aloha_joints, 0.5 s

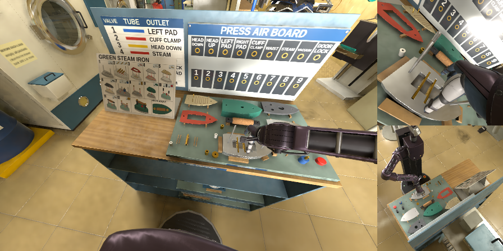R joints 106 51 -123 128 -136 61 -91, 465 -146 70, 0 0 -100, 100 7 0, 55, tips 13 -7 104, 13 86 105, 5 36 62, -8 34 55, -18 33 49. Torso joints 726. Base. Head 14 50. Camera 126 17 513, 63 16 -76, 25 -97 0
[1.849, 0.896, -2.154, 2.238, -2.374, 1.066, -1.582, 0.69, 0.013, -0.007, 0.104, 0.013, 0.086, 0.105, 0.005, 0.036, 0.062, -0.008, 0.034, 0.055, -0.018, 0.033, 0.049, 0.726, 0.000, 0.000, 0.000, 0.250, 0.868]

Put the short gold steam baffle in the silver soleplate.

[2.003, 0.894, -2.084, 2.265, -2.150, 1.126, -1.669, 0.46, 0.013, 0.007, 0.106, 0.013, 0.070, 0.106, 0.005, 0.037, 0.062, -0.008, 0.034, 0.055, -0.018, 0.033, 0.049, 0.726, 0.000, 0.000, 0.000, 0.250, 0.868]
